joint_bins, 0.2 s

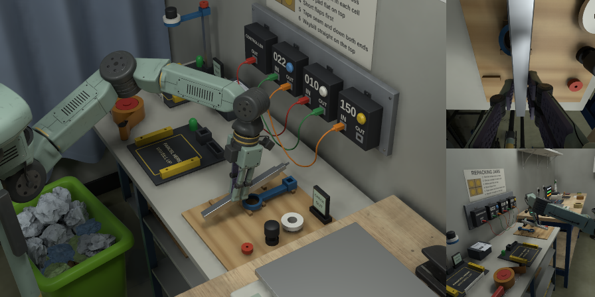R joints 2 112 97 81 56 93 -61, 594 -383 94, -20 7 -98, -34 -94 0, 19. Torso joints 609. Camera -364 -1208 1165, 60 54 -60, 64 -77 -6

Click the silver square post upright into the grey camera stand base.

102 124 104 157 157 125 118 16 128
